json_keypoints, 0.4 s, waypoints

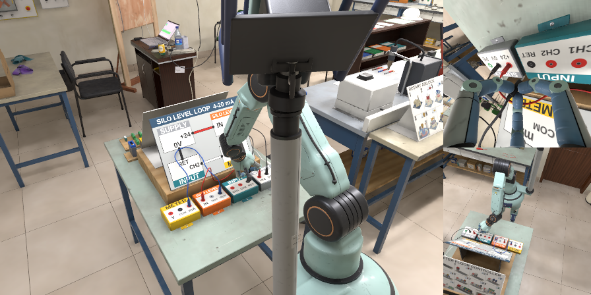R 487 -100 109, 24 -52 -82, 77 61 -16, 9, tips 0 -14 132, 9 5 132, -11 7 132. Base. Camera -372 534 907, 73 -42 -54, -52 -86 -2
{"arm": {"points": [457.8, -37.6, 207.2, 475.5, -109.0, 111.3, 497.9, -91.2, 106.6], "thumb": [0.0, -13.9, 132.1], "index": [9.3, 4.8, 132.0], "middle": [-11.0, 7.4, 132.1]}, "base": [0.0, 0.0, 0.000]}

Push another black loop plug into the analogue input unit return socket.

{"arm": {"points": [460.8, -38.2, 183.2, 482.4, -106.6, 86.4, 497.8, -94.3, 83.2], "thumb": [0.0, -10.4, 129.6], "index": [9.8, 4.8, 132.2], "middle": [-8.0, 2.4, 129.1]}, "base": [0.1, 0.1, 0.000]}
